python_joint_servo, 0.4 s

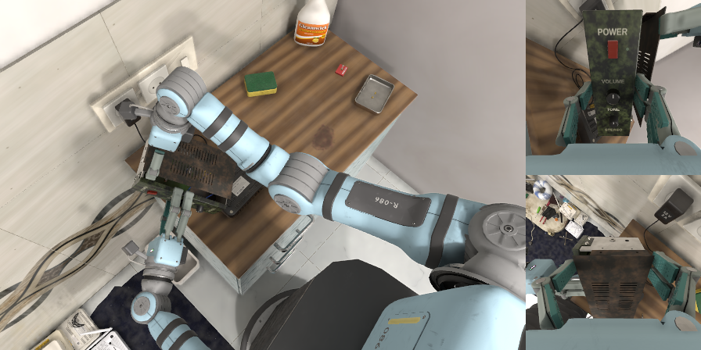R joints 61 -7 55 6 -97 157, 608 -113 267, 32 20 -93, 50 -87 -1, 111. L joints 29 -9 44 93 -55 128, 537 -65 172, 50 -87 -2, -46 -28 85, 65. Torso joints 404. Camera 247 53 952, 20 -34 -92, -80 -59 4
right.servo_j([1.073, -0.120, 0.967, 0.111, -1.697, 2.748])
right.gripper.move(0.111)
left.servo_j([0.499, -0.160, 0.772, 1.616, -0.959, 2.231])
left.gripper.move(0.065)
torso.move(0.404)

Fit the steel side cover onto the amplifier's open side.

right.servo_j([1.074, -0.121, 0.953, 0.110, -1.690, 2.759])
right.gripper.move(0.102)
left.servo_j([0.494, -0.159, 0.772, 1.642, -0.967, 2.216])
left.gripper.move(0.056)
